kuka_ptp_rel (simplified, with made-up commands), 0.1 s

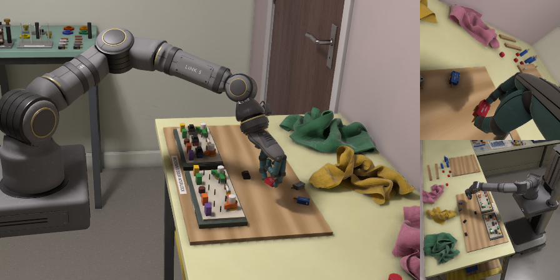R joints -41 65 -75 85 40 47 40, 580 -119 74, 0 0 -100, 40 -92 0, 13, tips 12 21 104, 13 57 105, 5 37 53. Torso joints 507. Base. Camera 169 -1134 676, 23 88 -43, 97 -23 4

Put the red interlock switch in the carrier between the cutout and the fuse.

PTP_REL {A1 -0.58, A2 -3.26, A3 1.28, A4 2.86, A5 0.09, A6 -3.30, A7 -5.34}
GRIP(0.0)
